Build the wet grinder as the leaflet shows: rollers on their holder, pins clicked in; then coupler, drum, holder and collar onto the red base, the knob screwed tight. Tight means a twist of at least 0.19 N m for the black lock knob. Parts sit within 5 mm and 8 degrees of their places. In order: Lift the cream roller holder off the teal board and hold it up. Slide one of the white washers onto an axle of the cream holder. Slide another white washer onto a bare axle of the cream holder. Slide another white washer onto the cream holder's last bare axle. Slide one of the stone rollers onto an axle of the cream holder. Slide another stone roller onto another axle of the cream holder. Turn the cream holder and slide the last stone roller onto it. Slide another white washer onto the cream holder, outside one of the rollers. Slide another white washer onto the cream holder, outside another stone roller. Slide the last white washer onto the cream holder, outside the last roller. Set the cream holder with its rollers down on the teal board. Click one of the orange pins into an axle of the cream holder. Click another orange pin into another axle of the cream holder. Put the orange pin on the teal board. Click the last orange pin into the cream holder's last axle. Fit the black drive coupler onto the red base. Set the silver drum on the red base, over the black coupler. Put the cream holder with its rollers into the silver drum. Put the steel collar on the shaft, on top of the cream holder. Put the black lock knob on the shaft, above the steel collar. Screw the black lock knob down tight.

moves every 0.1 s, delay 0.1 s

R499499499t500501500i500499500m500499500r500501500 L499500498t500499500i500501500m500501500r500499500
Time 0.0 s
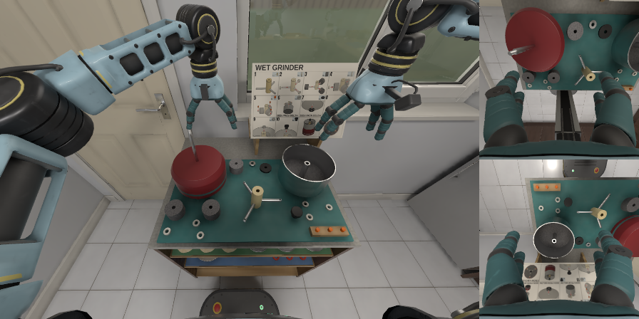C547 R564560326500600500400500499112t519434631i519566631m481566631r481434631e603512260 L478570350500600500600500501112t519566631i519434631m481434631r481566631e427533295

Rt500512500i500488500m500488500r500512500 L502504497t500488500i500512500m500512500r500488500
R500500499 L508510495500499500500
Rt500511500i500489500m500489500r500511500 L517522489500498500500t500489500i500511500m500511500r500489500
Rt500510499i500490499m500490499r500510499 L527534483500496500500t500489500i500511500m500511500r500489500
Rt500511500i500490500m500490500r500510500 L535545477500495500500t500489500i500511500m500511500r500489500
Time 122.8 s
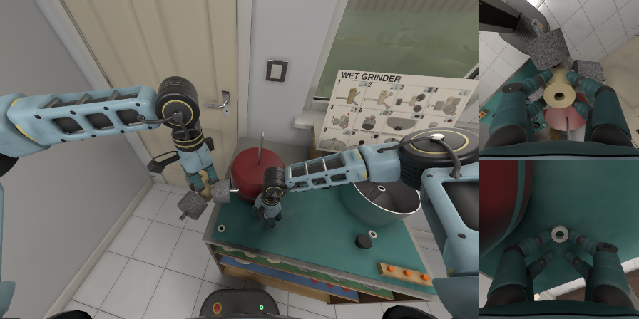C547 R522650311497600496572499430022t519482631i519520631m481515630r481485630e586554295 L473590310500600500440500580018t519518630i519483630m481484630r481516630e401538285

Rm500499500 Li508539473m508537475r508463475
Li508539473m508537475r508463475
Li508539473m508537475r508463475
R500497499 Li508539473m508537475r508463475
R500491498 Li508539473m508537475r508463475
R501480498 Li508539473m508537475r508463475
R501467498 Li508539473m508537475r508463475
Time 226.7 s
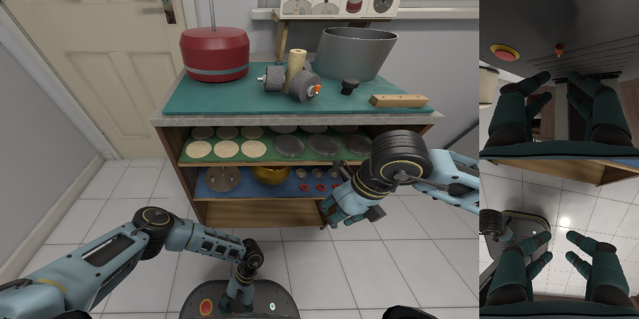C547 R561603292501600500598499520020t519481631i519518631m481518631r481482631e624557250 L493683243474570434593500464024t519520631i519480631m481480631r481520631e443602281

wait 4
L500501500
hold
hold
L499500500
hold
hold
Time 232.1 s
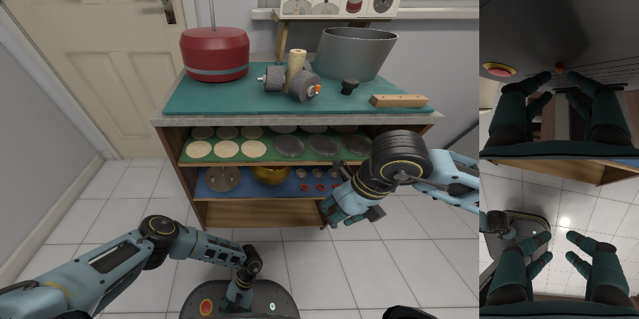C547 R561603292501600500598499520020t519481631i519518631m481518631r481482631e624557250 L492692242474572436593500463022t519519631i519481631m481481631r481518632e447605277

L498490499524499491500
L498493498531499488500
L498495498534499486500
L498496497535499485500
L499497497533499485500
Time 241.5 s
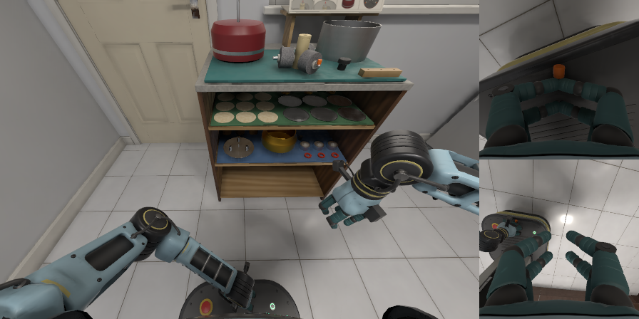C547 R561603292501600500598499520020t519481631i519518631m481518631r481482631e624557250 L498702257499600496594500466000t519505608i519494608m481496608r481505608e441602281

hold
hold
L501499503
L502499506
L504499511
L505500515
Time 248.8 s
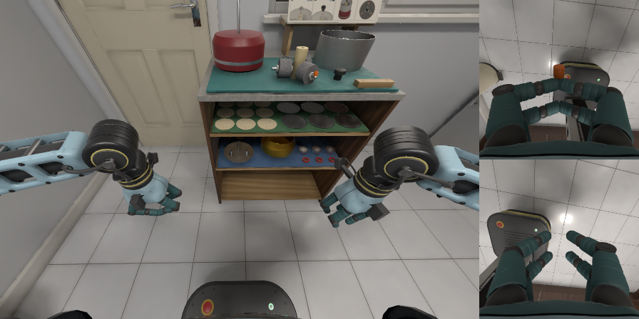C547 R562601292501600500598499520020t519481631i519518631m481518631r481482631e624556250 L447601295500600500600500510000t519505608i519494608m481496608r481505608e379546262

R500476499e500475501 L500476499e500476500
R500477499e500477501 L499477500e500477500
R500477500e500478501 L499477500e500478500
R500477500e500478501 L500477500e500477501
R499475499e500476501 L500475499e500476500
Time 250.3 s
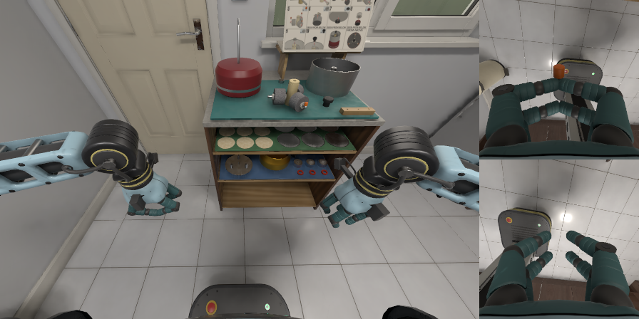C547 R562601292501600500598499520020t519481631i519518631m481518631r481482631e624555250 L447601295500600500600500510000t519505608i519494608m481496608r481505608e379545262

R500472499e500472501 L500471499e500472500
R500473499e500473501 L500473499e500474500
R500475499e500476501 L499476499e500476500
R500475500e500476501 L499476499e500476500
R499475500e500475501 L500475499e500475500
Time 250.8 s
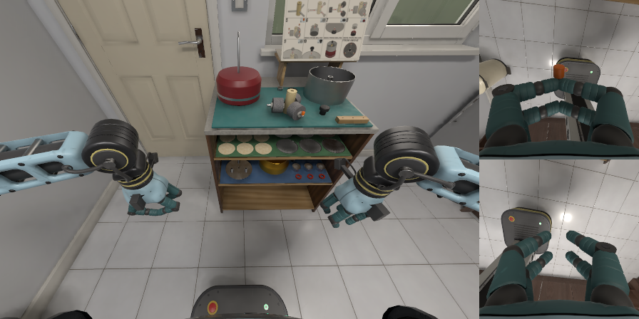C547 R562601292501600500598499520020t519481631i519518631m481518631r481482631e624556250 L447601295500600500600500510000t519505608i519494608m481496608r481505608e379546262

R499476499e500476501 L500475499e500475500
R500477499e500477501 L500477499e500477500
R500478499e500479500 L500478499e499478500
R500476499e500477500 L500477499e500477501
R500474499e500474501 L500474499e500474501
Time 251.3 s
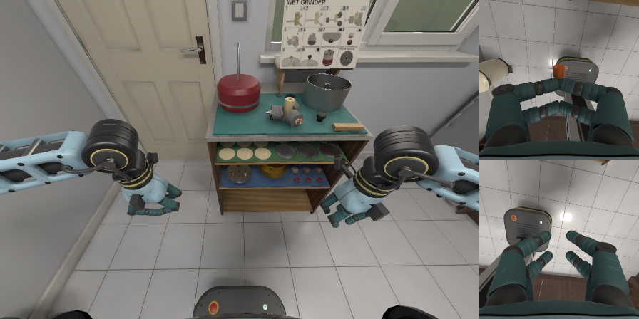C547 R562601292501600500598499520020t519481631i519518631m481518631r481482631e624556250 L447601295500600500600500510000t519505608i519494608m481496608r481505608e379546262

R500471499e500472501 L500471499e500472500
R500473499e500474501 L500473499e500474500
R500475499e500476501 L500475499e500476500
R500478499e500478501 L500478499e500478501
R500476499e500477501 L500476499e500476501
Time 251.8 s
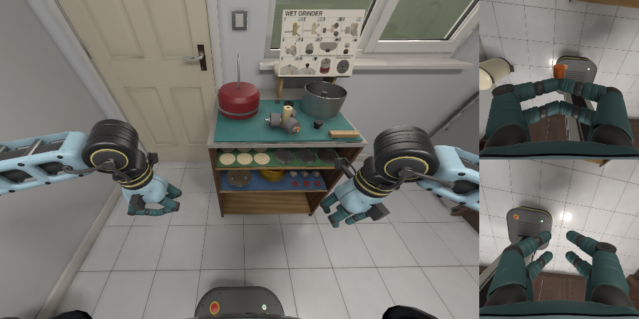C547 R562601292501600500598499520020t519481631i519518631m481518631r481482631e624555250 L447601295500600500600500510000t519505608i519494608m481496608r481505608e379545262

R500473499e500474501 L500473499e500474500
R500475499e500475501 L500475499e500475500
R500477499e500477501 L499477499e500477500
R500476499e500477501 L499476499e500477500
R500476499e500477501 L500476500e499477501
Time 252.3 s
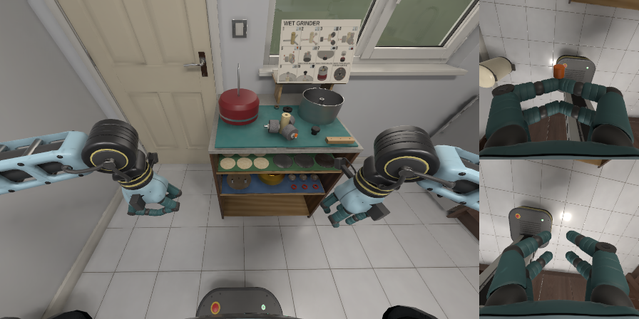C547 R562601292501600500598499520020t519481631i519518631m481518631r481482631e624556250 L447601295500600500600500510000t519505608i519494608m481496608r481505608e379546262

R500474499e500474501 L500474499e500474501
R500472499e500472501 L500472499e500472501
R499471499e500470501 L500471499e500470500
R499472499e500472501 L500472499e500472500
R500475499e500475501 L500475499e500474500
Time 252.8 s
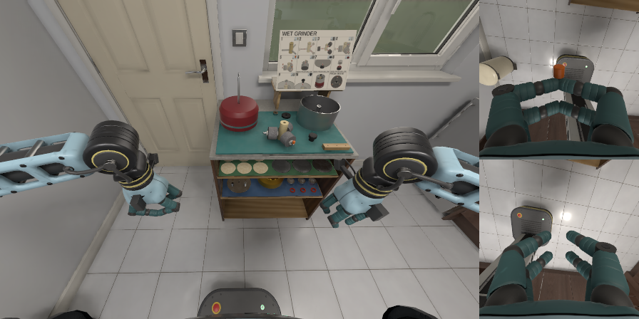C547 R562601292501600500598499520020t519481631i519518631m481518631r481482631e624555250 L447601295500600500600500510000t519505608i519494608m481496608r481505608e379545262

R500478499e500478500 L500478499e500477500
R500482499e500480500 L500482499e500479501
R500487499e500483500 L500487499e500484501
R500491499e500488500 L500491499e500488501
Le499495500
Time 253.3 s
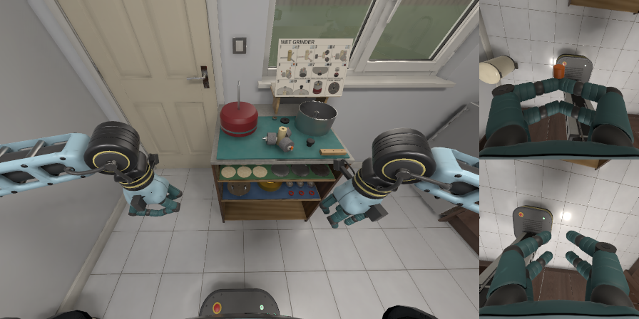C547 R562603292501600500598499520020t519481631i519518631m481518631r481482631e624556249 L447602295500600499600500510000t519505608i519494608m481496608r481505608e379546262

hold
hold
hold
hold
B503499499
B509496496
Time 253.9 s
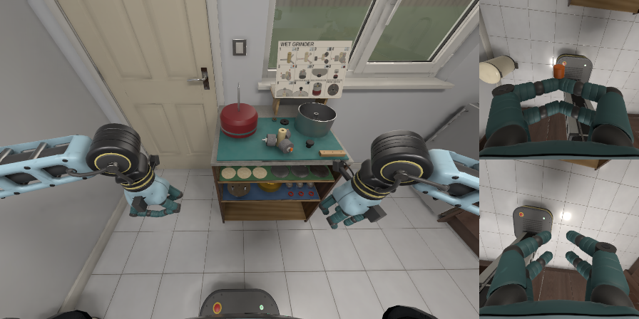C547 R562603292501600500598499520020t519481631i519518631m481518631r481482631e624557249 L447603295500600500600500510000t519505608i519494608m481496608r481505608e379547262

R500500500 L500500500 B516492493
B522488490
B529485487
B535483484
B540480482
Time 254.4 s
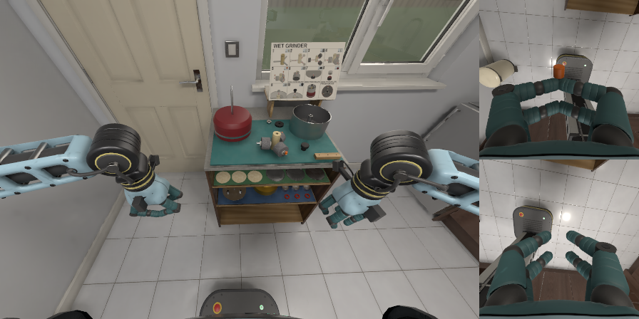C547 R562603292501600500598499520020t519481631i519518631m481518631r481482631e625557251 L447603296500600500600500510000t519505608i519494608m481496608r481505608e380547266

B544477480
B549475478
B553473476
B556471474
B558470473
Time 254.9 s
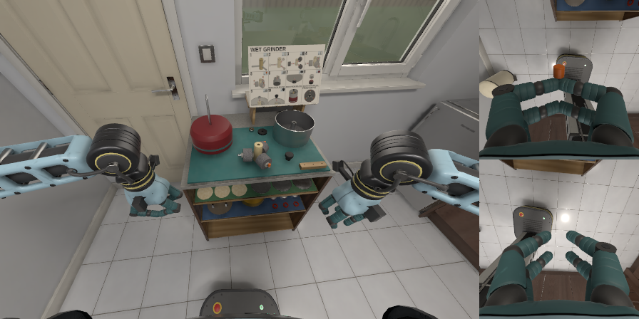C547 R562603292501600500598499520020t519481631i519518631m481518631r481482631e624557250 L447603296500600500600500510000t519505608i519494608m481496608r481505608e379547263

B559469473
B560469472
B560469472
B559469473
B558470474
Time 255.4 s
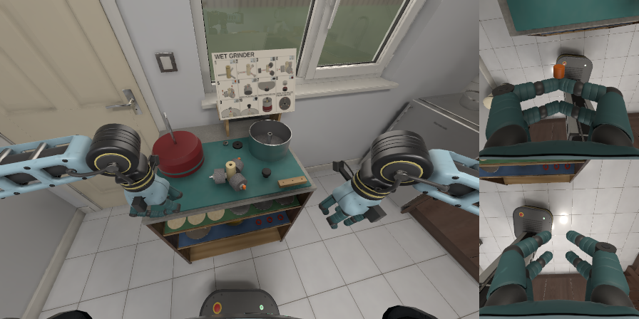C547 R562603292501600500598499519020t519481631i519518631m481518631r481482631e626557251 L447603295500600500600500510000t519505608i519494608m481496608r481505608e381547266

B556472475
B552473476
B548475478
B544477480
B540480482
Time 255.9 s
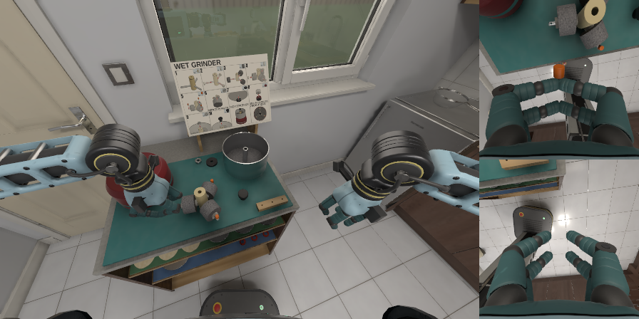C547 R561603291501600500598499519020t519481631i519518631m481518631r481482631e625557250 L447603295500600499600500510000t519505608i519494608m481496608r481505608e380547265

B534483484
B528486487
B522489490
B515492493
B508496496
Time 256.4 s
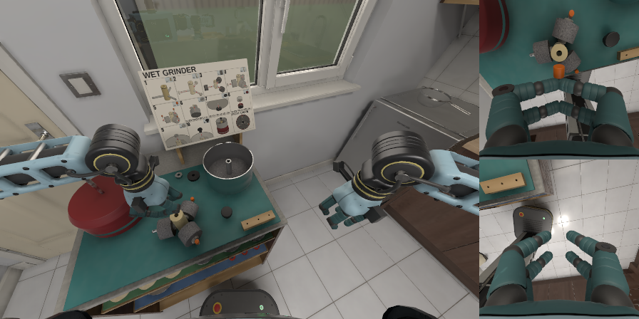C547 R561603291501600500598499520020t519481631i519518631m481518631r481482631e624557248 L447603295500600499600500510000t519505608i519494608m481496608r481505608e378546261

hold
hold
hold
hold
hold
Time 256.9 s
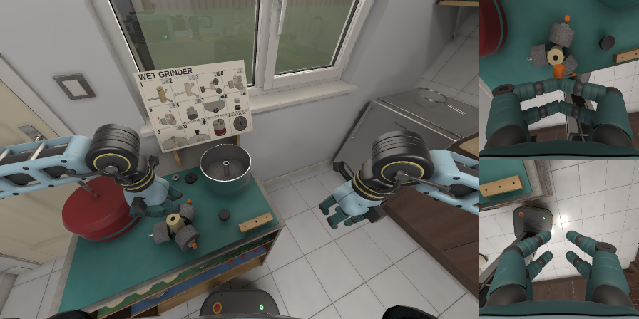C547 R562603292501600500598499520020t519481631i519518631m481518631r481482631e624557250 L447603295500600500600500510000t519505608i519494608m481496608r481505608e379547263

hold
hold
hold
hold
hold
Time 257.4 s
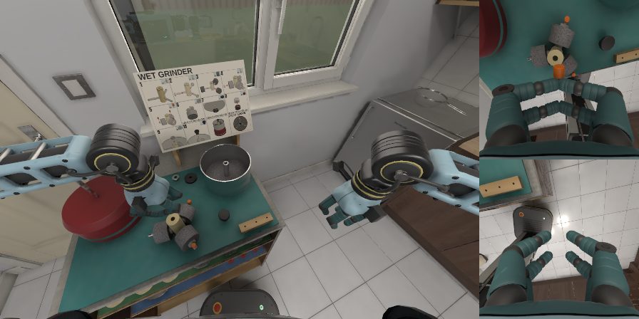C547 R562603292501600500598499520020t519481631i519518631m481518631r481482631e624557249 L447603295500600500600500510000t519505608i519494608m481496608r481505608e379547262

hold
L491503498500503500500
L480506496500506500500
L465511494500511500500
L453515492499515501500
L446518491499517501500
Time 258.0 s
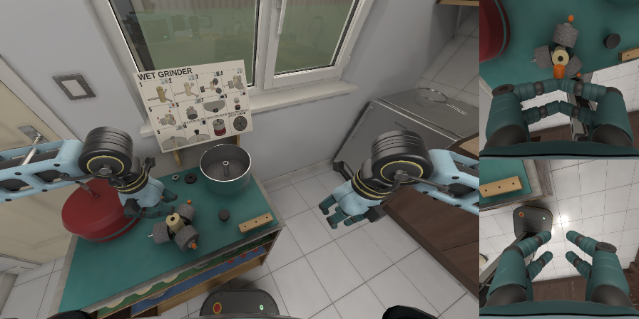C547 R562603292501600500598499520020t519481631i519518631m481518631r481482631e624557249 L440605295500600499600500502000t519505608i519494608m481496608r481505608e374550253

L444521489499518501500
L446524484499519501500
L448527480499519502500
L451530476499519502500
L452532474499519502500e504512443
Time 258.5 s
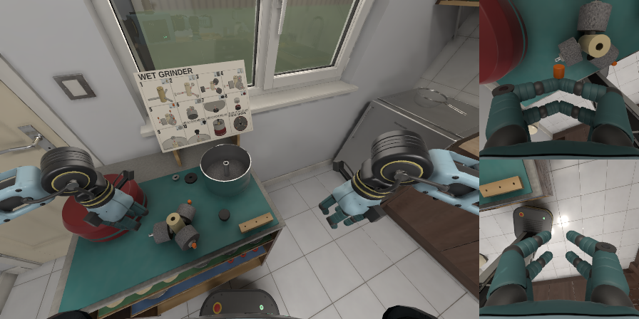C547 R562603292501600500598499520020t519481631i519518631m481518631r481482631e624557249 L421613290500600498598500480000t519505608i519494608m481496608r481505608e371556234

L454533473499519501500
L455533472499519501500
L460534470499517501500
L465535469499514501500
L471537467499512501500e512497464
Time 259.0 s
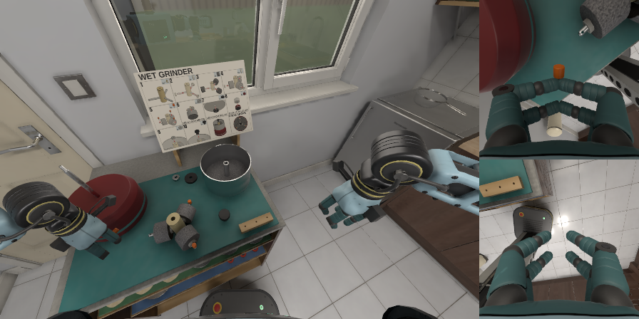C547 R562603292501600500598499520020t519481631i519518631m481518631r481482631e624557250 L403627280498600497589500455000t519505608i519494608m481496608r481505608e374559213

L475538466499510501500e512497469
L477539465499509501500e512497472
L479538466499509501500
L483537472500507501500
L487534479500505501500
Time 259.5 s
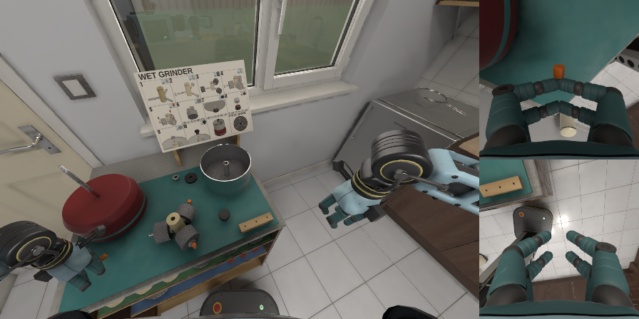C547 R562603292501600500598499520020t519481631i519518631m481518631r481482631e624557250 L391644266497600496581500441000t519505608i519494608m481496608r481505608e379558200

L492528487500503500500
L496522493500502500500
L499515497e495498511
L500509499t500491493i500515487m500514488r500486488e495496511
Lt500497498i500506496m500505496r500495496
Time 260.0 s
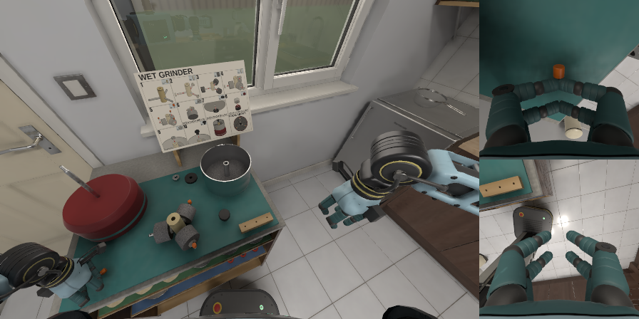C547 R562603292501600500598499520020t519481631i519518631m481518631r481482631e624557250 L388654262497600496579500438000t519505608i519494608m481496608r481505608e378557201

Lt500501500i500499500m500499500r500501500
Lt500503500i500496500m500497500r500503500
Lt500506500i500494500m500495500r500505500
Lt500511500i500490500m500490500r500509500
hold
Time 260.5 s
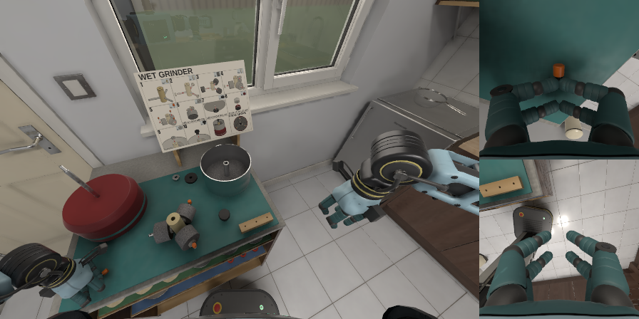C547 R562603292501600500598499520020t519481631i519518631m481518631r481482631e624557250 L388655262497600496579500438002t519509608i519490609m481492608r481509608e377556203

Lr500507500
Lm500496500r500504500
Lt500501501i500499501
hold
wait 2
L501498499
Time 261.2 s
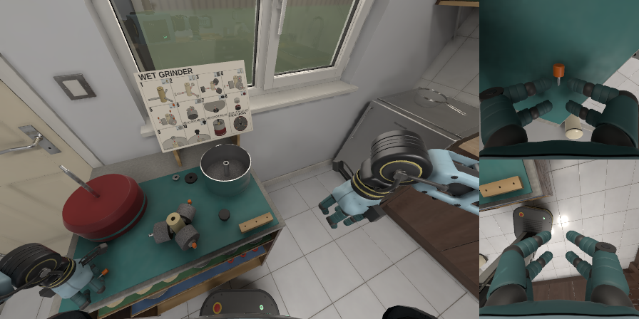C547 R562603292501600500598499520020t519481631i519518631m481518631r481482631e624557250 L388655262497600496579500438018t519517609i519483609m481483609r481517609e377556203

L501495499t500503500i500497500m500497501r500503501
L501486499
L500476499t500506500i500494500m500494501r500505501
L500467499m500496500r500504500
L500462499e511494481
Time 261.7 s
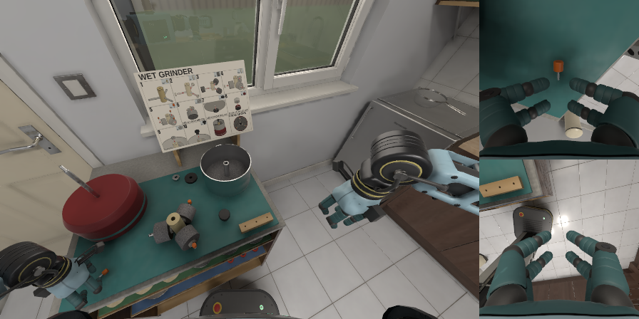C547 R562603292501600500598499520020t519481631i519518631m481518631r481482631e624557250 L389648262497600496579500438027t519522609i519479610m481478610r481521609e379554199

L500470499e509498485
hold
hold
hold
hold
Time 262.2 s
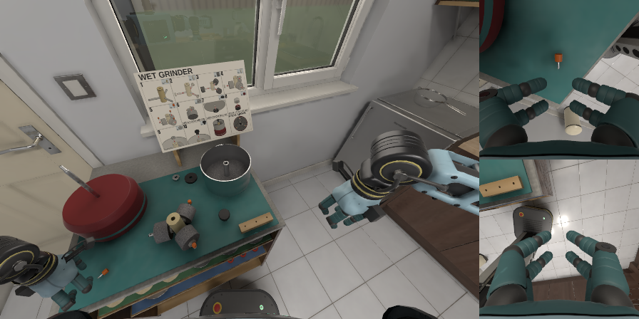C547 R562603292501600500598499520020t519481631i519518631m481518631r481482631e624557250 L388641262497600496579500438030t519523609i519477610m481477609r481523609e381554196

hold
Lt500501502i500498502m500498502r500502502
Lt500510512i500489512m500489512r500511512
Lt500524520i500473521m500473521r500527521
Lt500537519i500465520m500465520r500535520
Lt500532511i500467512m500467512r500533512
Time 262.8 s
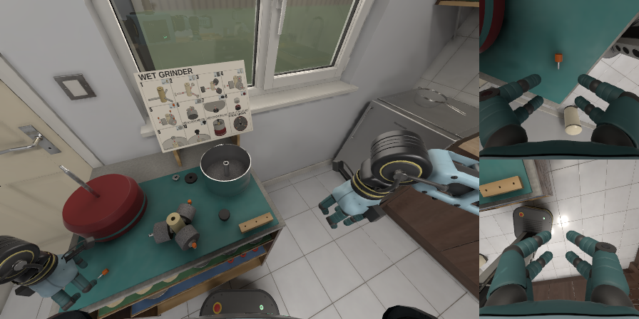C547 R562603292501600500598499520020t519481631i519518631m481518631r481482631e624557250 L388641262497600496579500438073t519546629i519456628m481456628r481544628e381554196

Li500481504m500481504r500519504
Lt500508500i500489500m500489500r500511500
Li500495499
hold
L501499500498500502500t500488500i500511500m500511500r500488500
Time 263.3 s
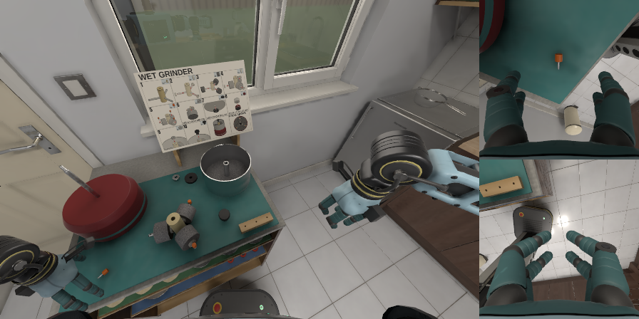C547 R562603292501600500598499520020t519481631i519518631m481518631r481482631e624557250 L388641262497600496579500438112t519566632i519435631m481435631r481565631e381554196

L502498502495500504500r500488500
L503497504488500509500t500490499i500511500m500511500r500489500
L505495507481499514500t500491499i500510499m500510499r500490499
L506494510475499519500t500490499i500510499m500510499r500489499
L508493512471499523500t500489500i500510500m500510500r500489500
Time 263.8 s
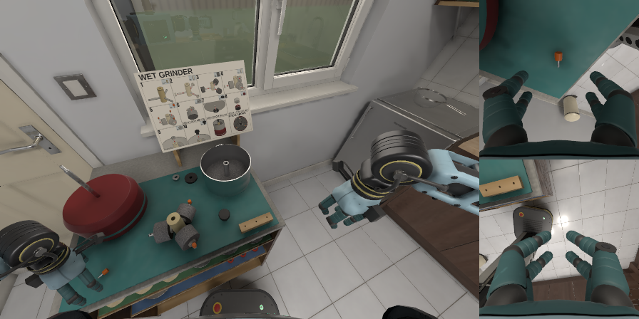C547 R562603292501600500598499520020t519481631i519518631m481518631r481482631e624557250 L389640263487597482579499439087t519551631i519448631m481449631r481551631e376554204

L508493512470500524500t500488500i500511500m500511500r500488500
L508496511472500523500t500488500i500512500m500512500r500488500
L507500509477500519500t500488500i500511500m500511500r500488500
L506504505484500514500t500488500i500511500m500512500r500488500
L504505502490500509500t500488500i500512500m500512500r500488500
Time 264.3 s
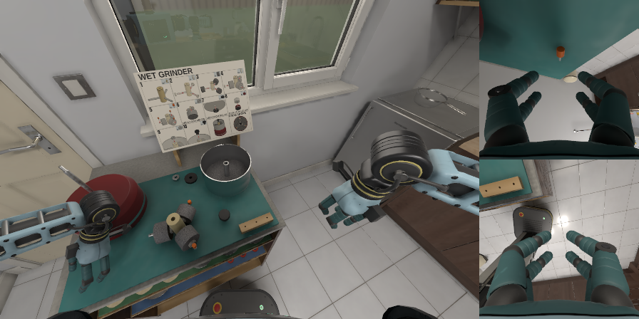C547 R562603292501600500598499520020t519481631i519518631m481518631r481482631e624557249 L391638266461576448580499439054t519533631i519464631m481464631r481535631e371559239

Lt500488500i500512500m500512500r500488500
Lt500495500i500513500m500512500r500489500
Lt500495500i500506500m500506500r500495500
Li500506500m500505500r500496500
Lt500493498i500508497m500509497r500491497
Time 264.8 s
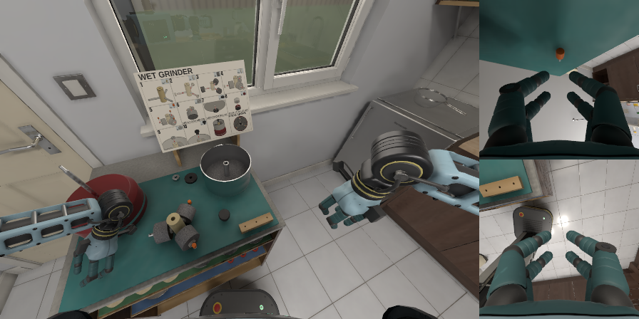C547 R562603292501600500598499520020t519481631i519518631m481518631r481482631e624557249 L392640267457570444580500439026t519520631i519479631m481479631r481521631e373562248

Lt500499500i500502500m500502500r500499500
hold
Lt500502501i500498501r500503501
hold
L500499498
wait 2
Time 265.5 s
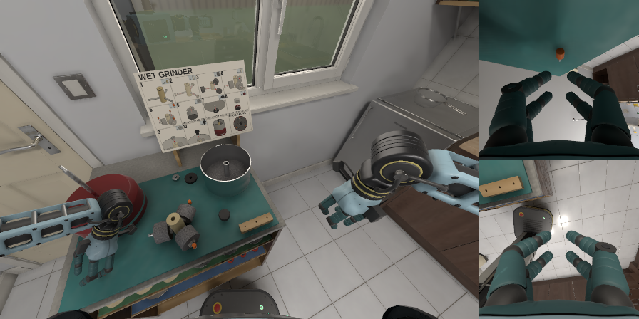C547 R562603292501600500598499520020t519481631i519518631m481518631r481482631e624557249 L392640267457570444580500439022t519519631i519481631m481481631r481519631e373562247

hold
L500505499
L500512499500501499500
L500519499500502499500
L500523499
